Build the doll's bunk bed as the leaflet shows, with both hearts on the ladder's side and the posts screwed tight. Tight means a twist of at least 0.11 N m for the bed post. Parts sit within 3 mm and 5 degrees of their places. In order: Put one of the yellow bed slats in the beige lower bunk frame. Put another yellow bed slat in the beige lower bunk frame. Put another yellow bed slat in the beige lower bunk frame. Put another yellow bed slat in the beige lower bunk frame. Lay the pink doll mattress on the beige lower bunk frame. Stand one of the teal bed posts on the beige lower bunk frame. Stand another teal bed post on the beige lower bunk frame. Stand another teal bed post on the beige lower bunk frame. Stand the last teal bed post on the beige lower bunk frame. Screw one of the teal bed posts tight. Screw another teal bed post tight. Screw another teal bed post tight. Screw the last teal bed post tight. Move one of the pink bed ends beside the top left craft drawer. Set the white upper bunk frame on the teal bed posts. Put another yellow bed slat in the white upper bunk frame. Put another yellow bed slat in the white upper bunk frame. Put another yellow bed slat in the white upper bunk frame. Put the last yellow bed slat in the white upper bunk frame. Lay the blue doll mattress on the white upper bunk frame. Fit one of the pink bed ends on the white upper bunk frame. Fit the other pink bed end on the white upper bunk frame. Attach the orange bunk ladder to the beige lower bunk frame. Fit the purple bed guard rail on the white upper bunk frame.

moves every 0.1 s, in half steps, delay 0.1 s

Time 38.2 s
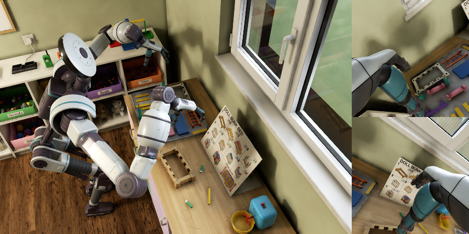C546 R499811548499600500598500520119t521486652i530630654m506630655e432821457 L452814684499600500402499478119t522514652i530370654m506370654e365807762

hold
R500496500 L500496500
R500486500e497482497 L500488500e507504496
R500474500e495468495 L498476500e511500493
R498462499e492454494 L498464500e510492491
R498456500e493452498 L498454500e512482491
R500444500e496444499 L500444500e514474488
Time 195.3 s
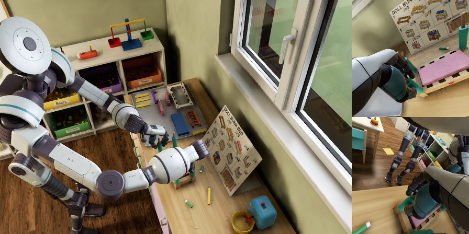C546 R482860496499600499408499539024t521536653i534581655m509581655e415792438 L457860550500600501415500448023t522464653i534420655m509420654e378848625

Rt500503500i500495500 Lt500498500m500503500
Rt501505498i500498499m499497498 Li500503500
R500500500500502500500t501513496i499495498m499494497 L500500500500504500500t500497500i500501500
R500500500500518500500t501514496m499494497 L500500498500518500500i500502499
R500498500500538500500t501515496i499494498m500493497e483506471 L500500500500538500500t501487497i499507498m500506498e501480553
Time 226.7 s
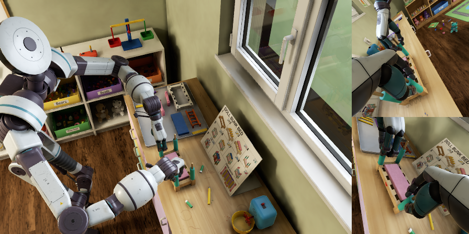C546 R480861492498600499555502584016t521538653i533574655m509576654e382800402 L459861548501600502465498594015t522460653i534425654m509424654e393808668

R500498500501586498500 L502502501499586502500t500489497i499505499m500505498
R500498502500586498500 L502502500499586502500
R500496502499584496500t502506498 L502502500501584504500t500490497
R500498502497572497500t501505498 L501504498501572504500t500491497i499505498m500505498
R500498502498554499500t501504499m500498499 L501502498500556502500i499504498m500504498
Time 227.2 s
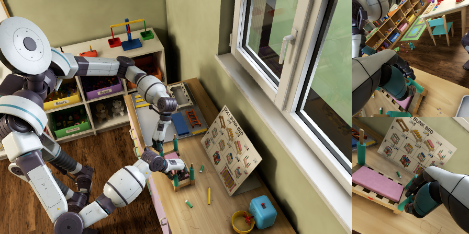C546 R480861492498600501596502527016t521538653i533574655m509576655e373815406 L459861548500600500535500594015t522460653i534424654m509424654e404804660

R502496501498532499500t502506499m500497498 L500502500500532502500t499492498i499504499
R500496502t502509498i500497499m500495498 L500502500t499489497i499505499m500505498
Rt502510497i500497499 Lt499485496i498508498m500507498
Rt502510498i500496499m500494498
Lt499486496i498507498
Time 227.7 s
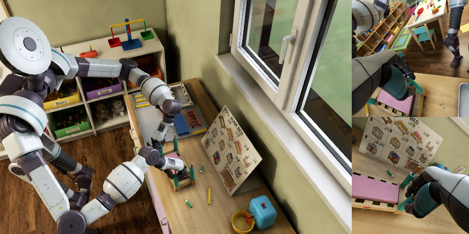C546 R480861492499600499600501508016t522539653i534573654m509576655e373820411 L459861548500600500552500585015t522459653i534424654m509424654e408804654

R500500500500504500500t502516496i499493498m499491496 L500502500502504500500t500479493i498511497m500510496
R500498500500512500500t503526491i498488496m499486494 L500502500502512500500t501471489i498515495m499514494
R500498500500520500500t504528490m499485493 L500502500500522500500
R502498501500530500500i497488496 L500502500500532500500
R500500502500538500500t504526491m499486494e511518530 L500502500500538500500t500473489i497513495m500513494
R500500500500542500500t504524491i497489496 L500502498502540501500t500474490m500512494
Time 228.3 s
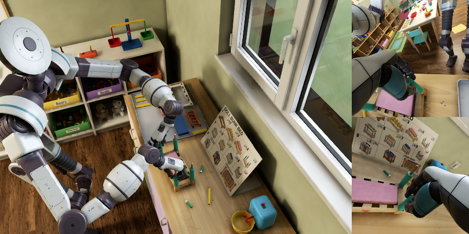C546 R480861492499600500600501495013t521540653i534572654m509576654e373823413 L459861548500600500563500578013t523459652i534425654m508425654e411804651

R500498500498538500500t505523492i498490496m499487494 L500502498502538501500
R500498500498530500500t505522493i498491497m500487495 L500502498502530500500t499476491i498512495m500511495
R502498501498520500500t506521493i498492497m500488495 L498502500500520500500
L498502500500510500500
Rt507521494i498493498 Lt498474490i497514495m501511495
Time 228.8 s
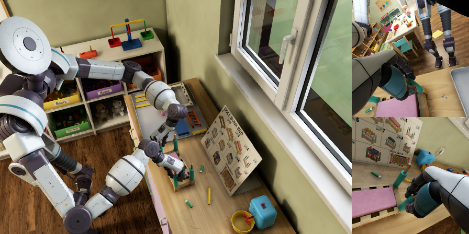C546 R480861492499600500595501468013t519539653i534571654m509576655e376827420 L460861548500600500581500559013t524458652i534424654m508425654e415802644

Rt507520494
hold
R500498500500502500500t507519494m499489495 L498502500500504502500t497473489m500512494
R500498500500508500500i499494498 L498502500500510502500
R500500500500516500500t507518495 L498502500502520500500
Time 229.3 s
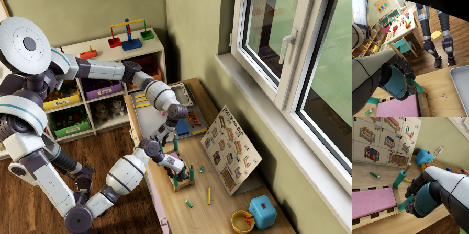C546 R480861493499600499594501467014t519539653i534571654m509576655e376827421 L460861548500600500582500557013t524458652i534424654m508425654e416802644

R502500500500520500500 L498502499502534500500
R502500500500520500500t508519495 L498502499502544500500e526486465
R500500500500514500500 L498504500500542502500
L498502500500534502500t495472489i497516495m500512495
L499502502502520501500
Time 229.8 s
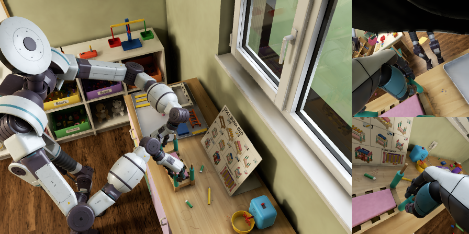C546 R480861493499600500589501455014t519539653i534571654m508576654e377829425 L460861548500600500594500534013t526458652i534424654m508425653e420800638

Rt508518495i498495498 L496502501502510500500t492472488i497517494
hold
Rt508517495m500490496 Lt491473489i498516494
Rt508518495
R502498500500506500500 Lt490474489m501510495
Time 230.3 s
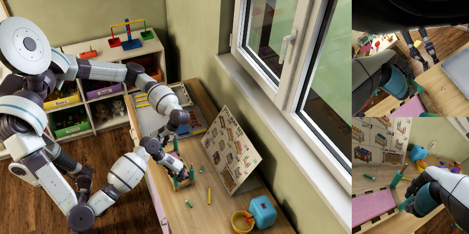C546 R480861493499600500589501455013t523539653i533571654m508575654e377830425 L460861548499600500597500526012t526458652i533424654m507426653e421800636

R502498500500512500500t503519494i499494498m500489495
R502500500500518500500e512504518 Lt489475490i497514495m501510496
R500500500498520500500t502519494i499495498
R500500500498518500500
L499504502t488475490m501509496
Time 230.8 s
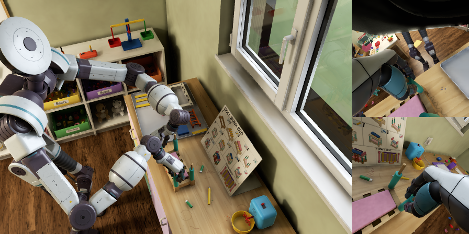C546 R480861493499600500584501446013t523539653i534570654m509576654e379830427 L460861548499600500597501526012t526458652i534424654m508426653e421800636

R502500500500506500500
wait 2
R502498500t503516495i499497499m499489496 L499502502t495481493i498511496m501507497
Rt501506499i500499500m500496499 Lt496492498i499504499m500503499
R500496500t500499500i500501500m500501500 L498500500t501500500i500499500m500499500
R500496500500496500500 L500500500502498500500t500501500
